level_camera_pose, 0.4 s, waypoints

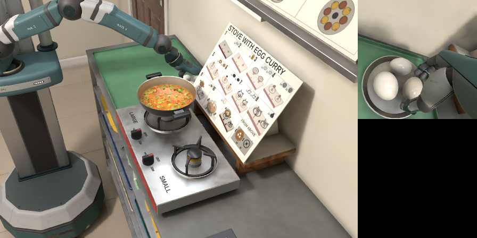R 56 854 1283, 2 99 12, 99 -1 -14, 61, tips 15 9 124, 21 85 125, 4 84 125. Base. Camera 887, 0 63 77, 100 0 0
R514713571502599512599499486061t500500500i500500500m500500500 B500500500

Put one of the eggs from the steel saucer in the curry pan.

R514713571502599512599499486045t500507500i500491500m500491500
